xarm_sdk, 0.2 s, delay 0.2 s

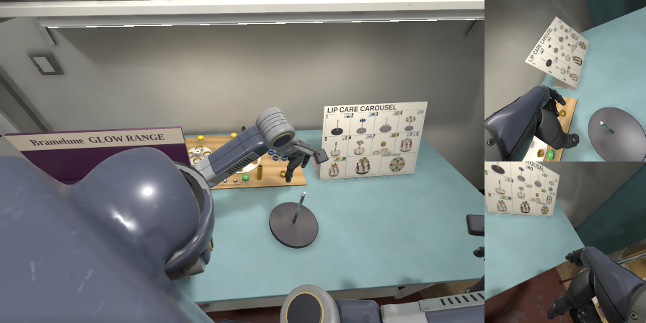R 479 -116 275, 0 0 -100, 100 0 0, 96, tips 15 -12 123, 21 106 124, 4 106 125, -13 107 122, -28 104 102. L 478 283 213, 0 -5 -100, -99 -11 1, 44, tips 15 -6 124, 16 -86 125, 6 -44 74, -10 -40 66, -21 -39 60. Base. Head 51 46. Camera 84 64 685, 44 54 -72, 77 -63 0
right.set_servo_cartesian([479.5, -116.4, 275.3, -179.9, 0.1, 90.0])
right.set_gripper_position(850)
right.move_thumb(14.9, -12.0, 123.1)
right.move_index(21.1, 105.6, 124.2)
right.move_middle(3.9, 106.3, 125.3)
right.move_ring(-12.6, 106.7, 121.6)
right.move_little(-28.2, 104.3, 102.2)
left.set_servo_cartesian([477.9, 283.2, 212.9, 179.6, -2.9, -83.4])
left.set_gripper_position(386)
left.move_thumb(15.3, -6.1, 124.3)
left.move_index(15.6, -86.0, 125.2)
left.move_middle(6.0, -43.5, 74.4)
left.move_ring(-10.0, -40.3, 65.8)
left.move_little(-21.3, -38.7, 60.3)
base.move(0.0, 0.0, 0.0)
head.move(50.6, 45.6)

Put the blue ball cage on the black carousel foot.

right.set_servo_cartesian([479.4, -116.4, 275.3, -179.9, 0.1, 90.0])
left.set_servo_cartesian([541.3, 356.9, 158.2, 179.9, -8.8, -69.5])
left.set_gripper_position(225)
left.move_thumb(15.3, -16.9, 124.4)
left.move_index(15.6, -73.3, 125.3)
left.move_middle(6.1, -43.2, 73.9)
left.move_ring(-10.1, -40.4, 65.7)
left.move_little(-21.0, -38.4, 60.6)
base.move(0.0, -0.1, 0.0)
